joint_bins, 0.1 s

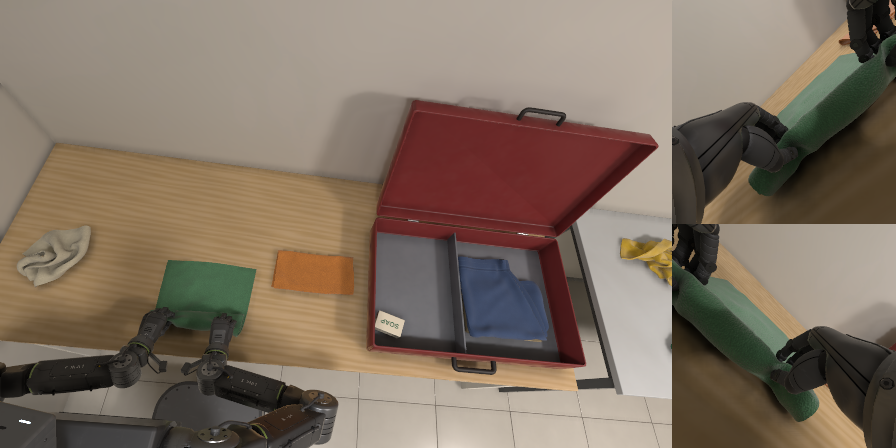R joints 18 42 -81 120 -36 -72 89, 373 -94 813, 37 3 -93, 93 8 37, 3, tips 16 33 103, 22 49 105, 3 49 105, -11 44 103, -24 44 92. L joints 18 38 -80 119 -36 -73 86, 373 68 812, 37 -4 -93, -92 10 -37, 8, tips 16 -31 103, 19 -52 106, 3 -51 106, -11 -48 103, -23 -47 92. Torso joints 783. Base. Camera 180 -328 1965, 45 -7 -89, 7 -99 12

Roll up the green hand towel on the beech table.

133 128 131 130 146 126 120 0 128 128 128 128 128 128 128 128 128 128 128 128 128 128 128 128 127 136 130 144 127 117 0 128 128 128 128 128 128 128 128 128 128 128 128 128 129 128 129 128 128 128
